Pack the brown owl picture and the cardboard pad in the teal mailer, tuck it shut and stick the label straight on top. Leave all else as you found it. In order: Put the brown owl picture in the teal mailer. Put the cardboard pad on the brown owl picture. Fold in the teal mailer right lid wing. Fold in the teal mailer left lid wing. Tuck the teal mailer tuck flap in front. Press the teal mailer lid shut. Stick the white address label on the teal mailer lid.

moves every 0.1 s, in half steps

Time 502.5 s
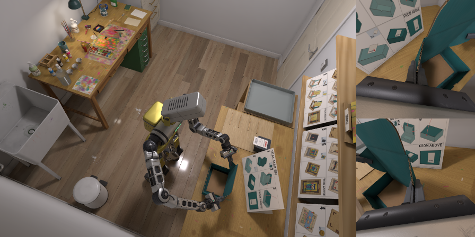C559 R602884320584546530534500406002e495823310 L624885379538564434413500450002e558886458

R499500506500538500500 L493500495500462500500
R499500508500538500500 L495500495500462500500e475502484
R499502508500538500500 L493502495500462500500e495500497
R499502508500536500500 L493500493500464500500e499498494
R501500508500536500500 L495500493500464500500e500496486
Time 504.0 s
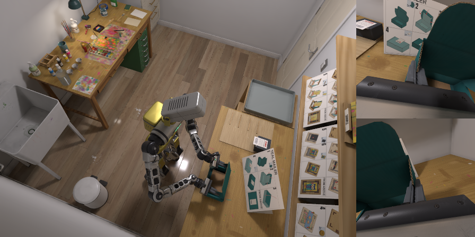C559 R596888327591512459459503409002e486855318 L614888377590534473473497404002e549888458

R479518505483490470500 L480522511493510467500
R479518505481488471500 L482522511495512466500
R483516505484488478500 L483518509498512472500
R490508504492494489500 L491512506
hold
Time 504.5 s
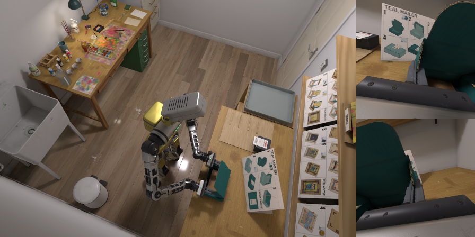C559 R591892328594489467467499406002e482861322 L610892379593512465464501407002e549890470

hold
R504500499500500502522
R500500500
R465504499
R429506499502500502500
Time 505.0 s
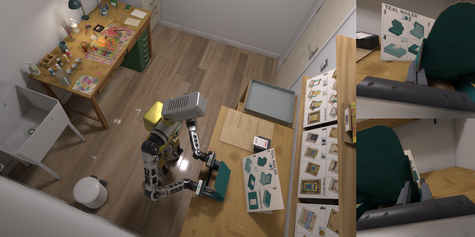C559 R586892328594490467467499406024e480861321 L610892379593512465464501407002e549890470

R424500492509500503500
R443492483515502504504
R465484481523504504500
R481476485530504507500
R492470489534504509500
